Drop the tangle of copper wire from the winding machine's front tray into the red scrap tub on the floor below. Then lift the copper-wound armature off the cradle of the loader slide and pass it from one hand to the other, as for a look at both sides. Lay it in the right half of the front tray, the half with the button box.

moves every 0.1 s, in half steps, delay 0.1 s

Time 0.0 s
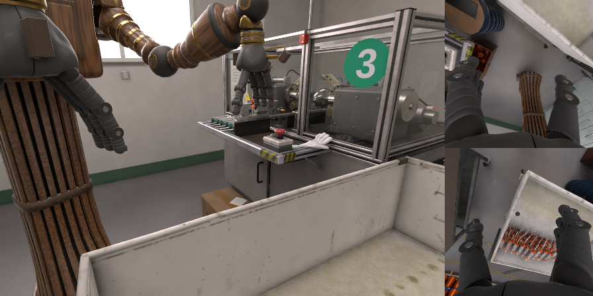C517 R448521315500600500559500581126t500425645i523574647m500574647r477574647e383490363 L518521411500600500441500419126t500576645i523426647m500426647r477426647e452490459

hold
Li500498499r500498499
Li500490495r500490495
Li500486493r500486493
Li500480489r500480489
Li500485491r500485491
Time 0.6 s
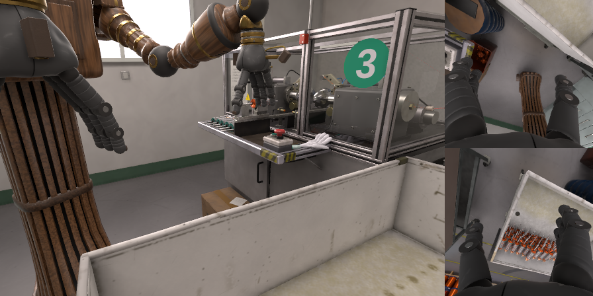C517 R448521315500600500559500581126t500425645i523574647m500574647r477574647e383490363 L518521411500600500441500419126t500576645i523412640m500426647r477412640e452490459

Li500487491r500487491
Li500491493r500491493
hold
Lt500499500m500501500
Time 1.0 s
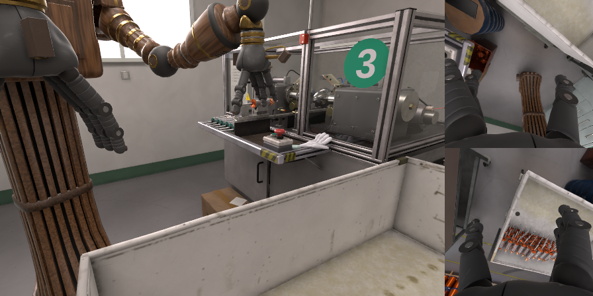C517 R448521315500600500559500581126t500425645i523574647m500574647r477574647e383490363 L518521411500600500441500419126t500576645i523399630m500426647r477399630e452490459

L502500506t500491500m500509500
L507500512500498500500t500488500m500512500
R498498501 L513502528501496502500t500489500m500511500
L524504545501494502500t500491499m500511499
L533506563501494502500t500493500m500511500
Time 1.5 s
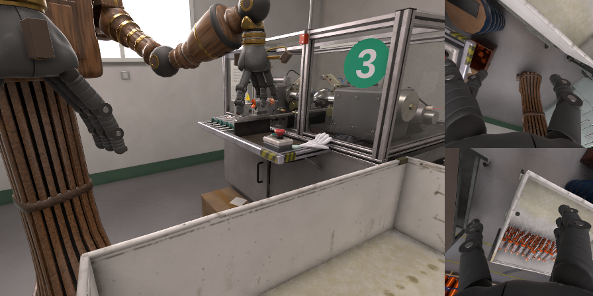C517 R448521315500600500559500581126t500425645i523574647m500574647r477574647e383490363 L520522415499600501443500418107t500564645i523398630m500439647r477398630e454491463

L540508575501492502500t500494500m500511500
L542508586502490503500t500494499m500512499
L542506591502488503500t500493499m500512495
L540506593502488503500t500492500m500512491
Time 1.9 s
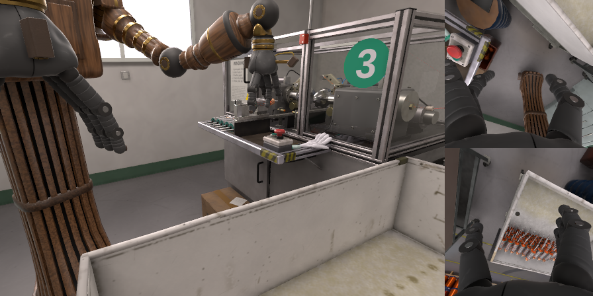C517 R448521315500600500559500581126t500425645i523574647m500574647r477574647e383490363 L528523430498600502448500415088t500558645i523398630m500451646r477398630e459491471

L538506594502490503500t500491500m500506493
L537504595502490503500t500491498m500503495
L535504596502488503500t500491495
L534502597502488503500t500490491
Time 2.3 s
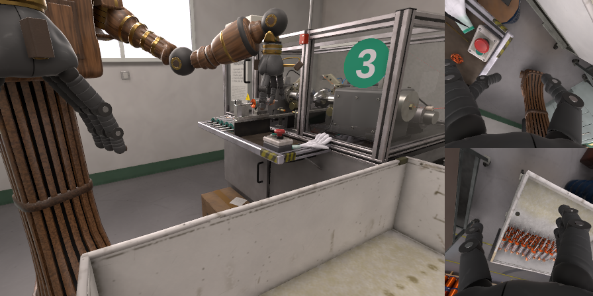C517 R448521315500600500559500581126t500425645i523574647m500574647r477574647e382490363 L536525451495600503455500411068t500549645i523398630m500463638r477398630e464489484

L531502597504490502500t500495499m500505499
L528502597503490500500t500491503i500502501m500515496r500502501
L526502598501490502500t500499497i500499499m500499500r500499499
L525500599501488502500t500496498i500499499m500502500r500499499
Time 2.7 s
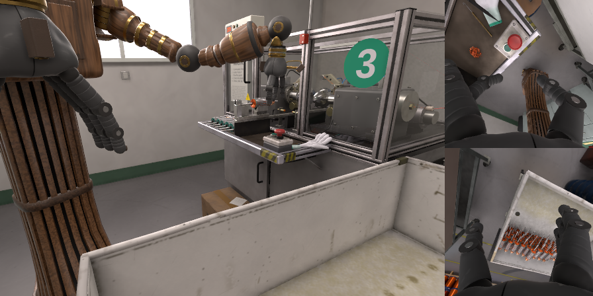C517 R448521315500600500559500581126t500425645i523574647m500574647r477574647e382490363 L544526472493600504463501407053t500540641i523399631m500468636r477399631e468486496

L525500599503488500500t500502496i500496496m500492502r500496496
L522500599503490500500t500502497m500495501
L520500596501490502500t500502497i500496496r500496496
L516500584501490502500i500498498r500498498
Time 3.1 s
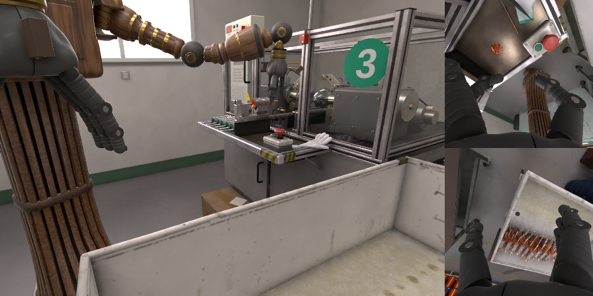C517 R448521316500600500559500581126t500425645i523574647m500574647r477574647e382490363 L549526494491599505471502404054t500537637i523401632m500465637r477401632e471482507

L510498570502492499500
L509498551502494499500
L505500534
L502498519502498499500i500498498r500498498
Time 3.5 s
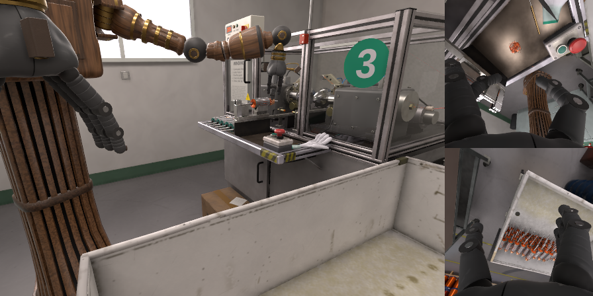C517 R448521316500600500559500581126t500425645i523574647m500574647r477574647e382490363 L552526510490599505477502403057t500538636i523402633m500464637r477402633e473477514

hold
hold
Li500498498r500498498
hold
R500500500 L499500498i500496497r500496497
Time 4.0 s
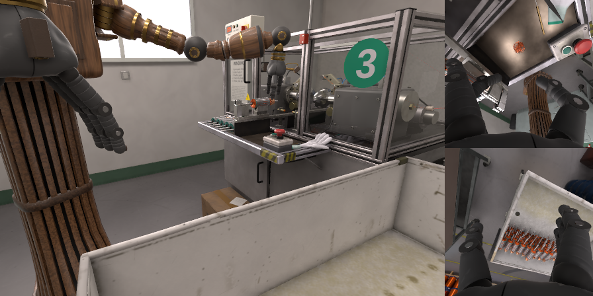C517 R448521316500600500559500581126t500425645i523574647m500574647r477574647e383490363 L552526512491599505478503403057t500538635i523405635m500464637r477405635e473477515

R500508500e500508500 L500508500e502508499
R500522500e500524500 L500522500e502522499
R500538500e500538500 L500538500i500496497r500496497e500536500
R500548500e498544501 L500548500i500496496r500496496e500542500
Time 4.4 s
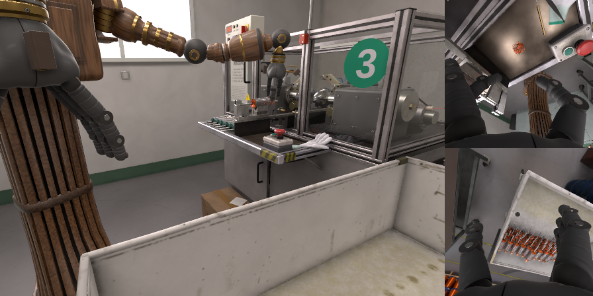C517 R448525315500600500559500581126t500425645i523574647m500574647r477574647e383493363 L552530512491599505478503403057t500538635i523401632m500464637r477401632e473479515

R500550500e498544501 L500550500i500497497r500497497e500542500
R500544500e498542501 L499542498e500540500
R498536501e500540500 L497536500e500538500
R498534501e500538500 L498534501e500538500
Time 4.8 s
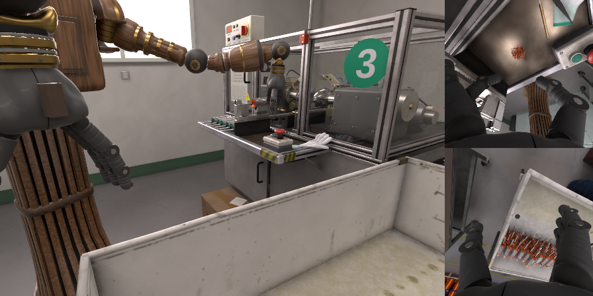C517 R449536315500600500559500581126t500425645i523574647m500574647r477574647e382504363 L552541512490599505478503403057t500538635i523398629m500464637r477398629e472490515

R498538501e500540500 L498536501e500538500
R500538500e500540500 L500538500e500538500
R500538500e500540500 L500538500e500538500
R500534500e502538499 L500534500e500538500
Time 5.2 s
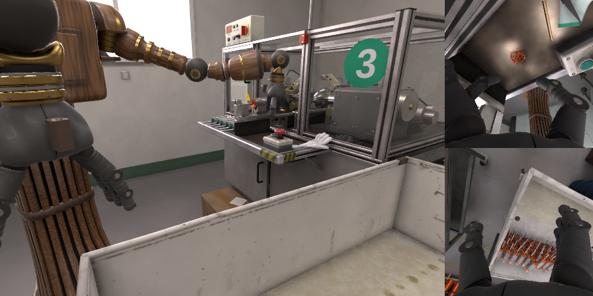C517 R449545316500600500559500581126t500425645i523574647m500574647r477574647e382513363 L552550512490599505478503403057t500538635i523398629m500464637r477398629e472499515

R498524501e503534498 L500524500e501534502
Re502518499 Le501518502
hold
hold
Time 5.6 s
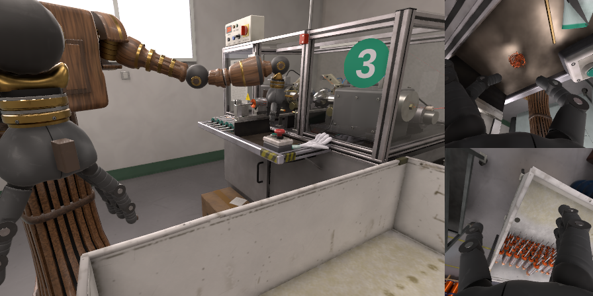C517 R449548316500600500559500581126t500425645i523574647m500574647r477574647e383517363 L553553512491599505478503403057t500538635i523398629m500464637r477398629e473503515

hold
hold
L498510501
L495518504
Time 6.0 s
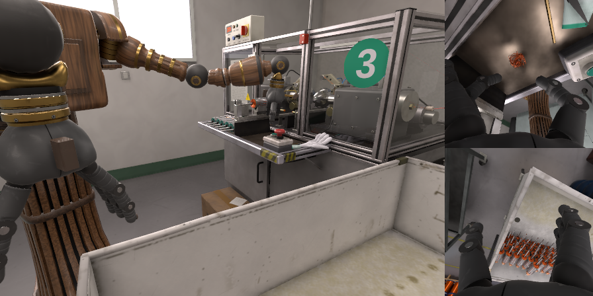C517 R448548316500600500559500581126t500425645i523574647m500574647r477574647e383517363 L552553512491599505478503403057t500538635i523398629m500464637r477398629e473503515

L494530505
L493542508
L492554509
L495556506
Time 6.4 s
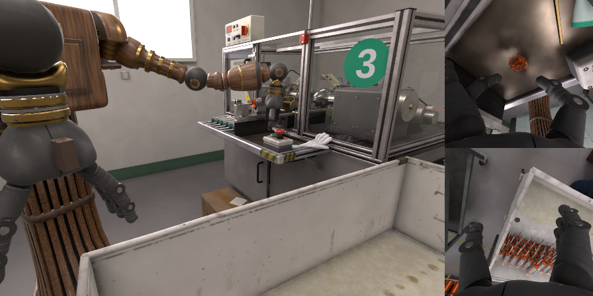C517 R448548316500600500559500581126t500425645i523574647m500574647r477574647e383517363 L551563513490599505478503403057t500538635i523398629m500464637r477398629e471507516

L497552502
L498542501
R499500498 L498532501
L498522501
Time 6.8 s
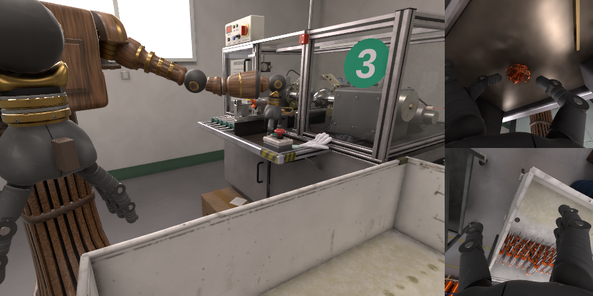C517 R448548316500600500559500581126t500425645i523574647m500574647r477574647e382517363 L550573514490599505478503403057t500538635i523398629m500464637r477398629e470508515

L500514500
L500508500
L500508500500500500500t500501501
hold
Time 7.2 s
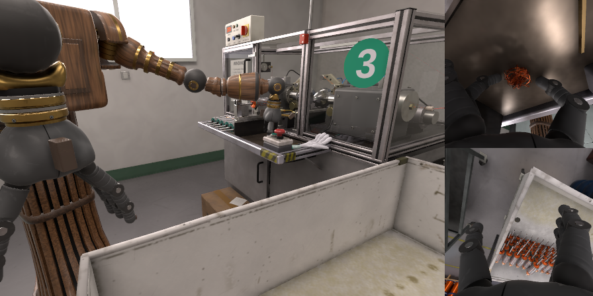C517 R448548315500600500559500581126t500425645i523574647m500574647r477574647e382517363 L550574514491599505478502403056t500537635i523398629m500464637r477398629e471508514

hold
L500510503t500499499m500504494
L500512503t500496494
L500514503m500504495
L500514503t500496496m500504498
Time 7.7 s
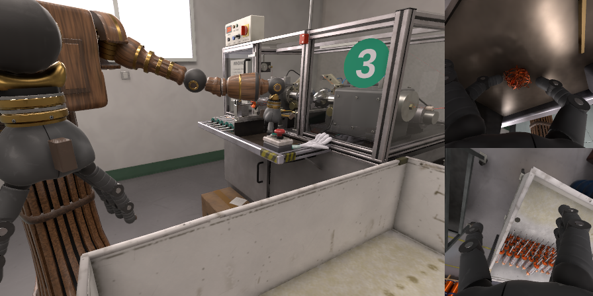C517 R448548315500600500559500581126t500425645i523574647m500574647r477574647e382517363 L550574514491599504478502403052t500537633i523398629m500467633r477398629e471508514

Lm500504499
Lt500499502m500499500
Lt500501505i500501501m500502500r500501501
Lt500499504i500505504m500504499r500505504
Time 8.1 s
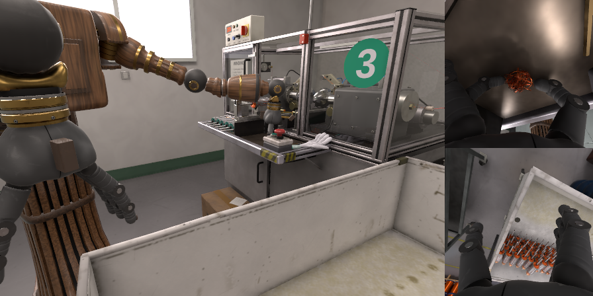C517 R448548315500600500559500581126t500425645i523574647m500574647r477574647e382517363 L550576514491599505478502403047t500534628i523398629m500469631r477398629e471508514

Li500506505r500506505
Lt500497499i500506505m500506498r500506505
Lt500497498i500506505r500506505
Li500506505r500506505
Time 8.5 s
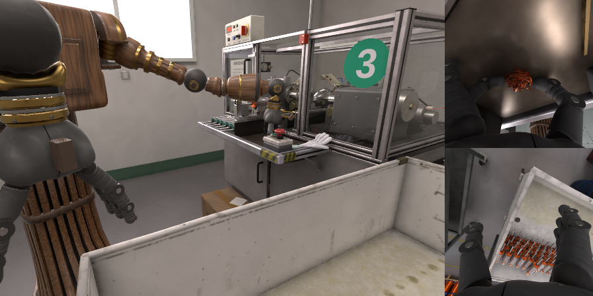C517 R448548315500600500559500581126t500425645i523574647m500574647r477574647e382517363 L550575514491599504478502403044t500533630i523403633m500471630r477403634e471508514

Lt500497498m500504500r500505504
L498502501i500504503r500502501
L497496500i500501501r500499499
L497488500t500495499m500505500r500499499
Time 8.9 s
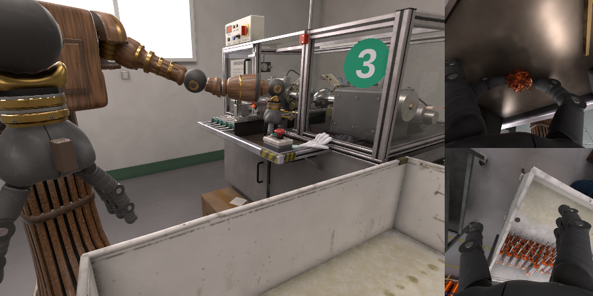C517 R448548315500600500559500581126t500425645i523574647m500574647r477574647e382517363 L551575514491599506478503403043t500532629i523405635m500472630r477409638e471508514

L498480501m500505499r500502501
L500470500t500495499m500506499
L498464501i500502501m500508498r500504503
L498468501t500494498i500503502r500505503
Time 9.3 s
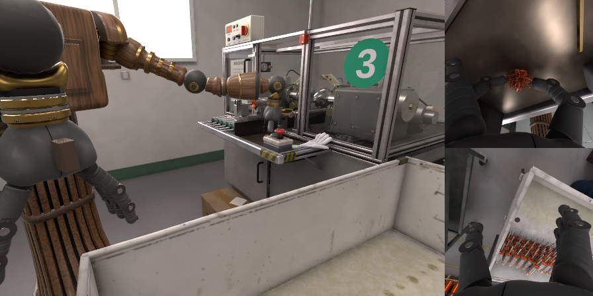C517 R448548315500600500559500581126t500425645i523574647m500574647r477574647e382517363 L550570514491599505478503403040t500531629i523405636m500473631r477410639e470509516

L498476501i500503502m500510497r500506503
L500488500i500506504
Li500506504r500505503
Li500505503r500506503
